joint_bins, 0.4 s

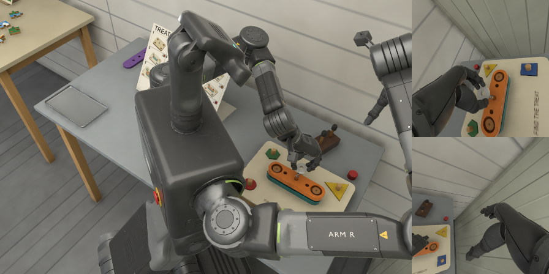R joints 115 34 -73 102 -99 101 -114, 455 -114 458, 0 0 -100, 100 0 0, 96, tips 15 -12 123, 21 106 124, 4 106 125, -13 107 122, -28 104 102. L joints 88 24 -101 126 43 -82 92, 371 -3 147, 1 0 -100, -96 28 -1, 29, tips 15 -24 125, 24 -67 126, 7 -69 125, -10 -41 61, -21 -40 55. Torso joints 325. Base. Camera -140 -474 1010, 23 61 -76, 94 -35 1

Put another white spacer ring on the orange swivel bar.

128 128 128 128 128 128 128 255 128 128 128 128 128 128 128 128 128 128 128 128 128 128 128 126 127 127 130 126 126 130 36 128 128 128 128 128 128 128 128 128 128 128 128 128 128 128 128 128 128 128
